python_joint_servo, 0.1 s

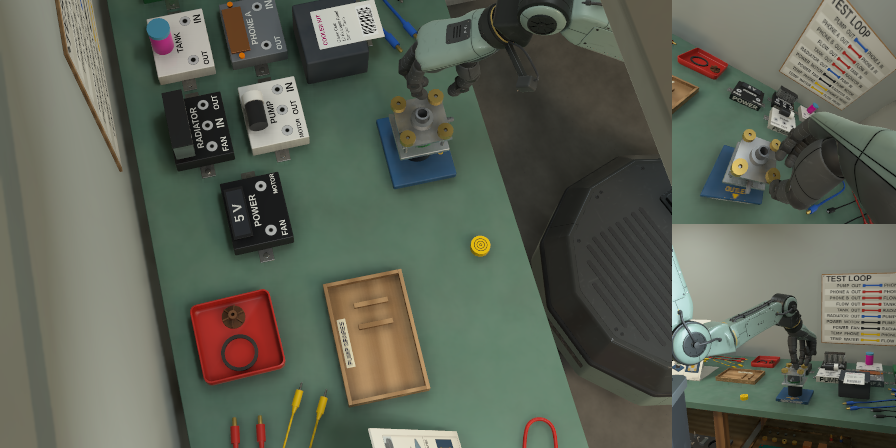R joints 46 7 97 5 -68 -8, 486 -369 159, 0 0 -100, 78 -62 0, 30, tips 19 31 149, 31 80 150, 8 81 150, -14 48 80. Torso joints 826. Base. Camera 1047 186 1591, -20 -29 -94, -84 54 1
arm.servo_j([0.804, 0.124, 1.696, 0.089, -1.180, -0.141])
arm.gripper.move(0.030)
arm.move_thumb(0.019, 0.031, 0.149)
arm.move_index(0.031, 0.080, 0.150)
arm.move_middle(0.008, 0.081, 0.150)
arm.move_ring(-0.014, 0.048, 0.080)
torso.move(0.826)
base.move(0.000, 0.000, 0.000)

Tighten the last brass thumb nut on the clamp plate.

arm.servo_j([0.805, 0.117, 1.649, 0.092, -1.125, -0.147])
arm.move_ring(-0.014, 0.049, 0.080)
base.move(0.000, 0.000, -0.001)
